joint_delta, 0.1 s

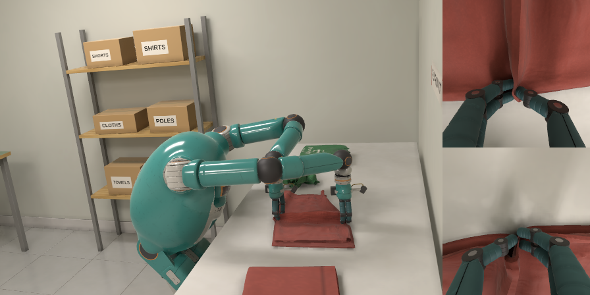R joints 121 29 -88 52 -81 84 -56, 637 -28 17, 1 -3 -100, 24 -97 3, 0, tips 0 -7 140, 12 9 142, -12 11 143. L joints 125 37 -87 112 -84 78 10, 385 -31 19, 0 0 -100, -1 -100 0, 0, tips 0 7 142, 12 -10 145, -12 -10 145. Torso joints 360. Base. Camera 819 -1699 809, -34 90 -27, 94 33 -11

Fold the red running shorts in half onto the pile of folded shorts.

R500500500498500500499520t500486506i500510504m500509504 L497499498499498498499500t500483491i500518492m500517493 B500500500
